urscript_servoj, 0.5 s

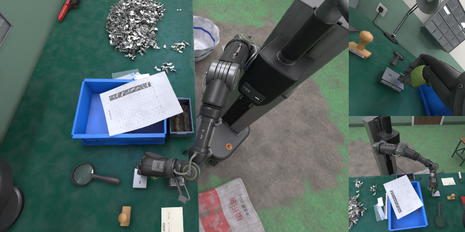R joints 115 -12 24 58 -86 -69 118, 661 -80 816, 28 -28 -92, 53 -75 39, 0, tips 17 37 113, 20 55 111, 6 50 65, -12 47 59, -26 45 54. Torso joints 622. Camera 661 17 1501, -33 -24 -91, -72 69 8
servoj([2.0142, -0.2073, 0.4255, 1.0093, -1.5089, -1.2122, 2.0634])
rq_move(255)
set_thumb([0.017, 0.037, 0.113])
set_index([0.020, 0.055, 0.111])
set_middle([0.006, 0.050, 0.065])
set_ring([-0.012, 0.047, 0.059])
set_little([-0.026, 0.045, 0.054])
set_torso([0.622])

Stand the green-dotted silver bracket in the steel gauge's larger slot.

servoj([1.9992, -0.2110, 0.4202, 0.9973, -1.5101, -1.2090, 2.0654])
set_thumb([0.018, 0.044, 0.111])
set_index([0.021, 0.052, 0.110])
set_middle([0.006, 0.050, 0.064])
set_ring([-0.012, 0.047, 0.058])
set_little([-0.026, 0.045, 0.053])
